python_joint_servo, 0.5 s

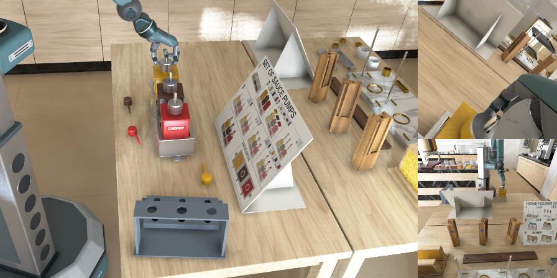R joints 58 37 119 -14 7, 353 -441 976, 7 3 -100, 43 -90 0, 30, tips 17 16 125, 14 77 125, 6 45 70. Torso joints 759. Base. Camera -873 -885 1723, 75 16 -64, 27 -96 7
arm.servo_j([1.021, 0.646, 2.079, -0.236, 0.128])
arm.gripper.move(0.030)
arm.move_thumb(0.017, 0.016, 0.125)
arm.move_index(0.014, 0.077, 0.125)
arm.move_middle(0.006, 0.045, 0.070)
torso.move(0.759)
base.move(0.000, 0.000, 0.000)

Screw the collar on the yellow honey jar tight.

arm.servo_j([1.022, 0.645, 2.079, -0.235, 0.127])
arm.gripper.move(0.013)
arm.move_thumb(-0.005, 0.028, 0.124)
arm.move_index(0.035, 0.064, 0.124)
arm.move_middle(0.006, 0.045, 0.069)
